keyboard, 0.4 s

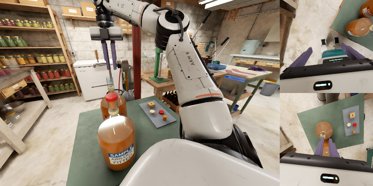R -142 105 480, 0 100 0, 100 0 1, 20. L -225 75 -18, 0 100 0, 51 0 86, 128. Base. Head -59 28. Camera 496, 0 47 88, 100 0 0

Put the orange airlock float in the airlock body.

R> d85 f45 w7 z38
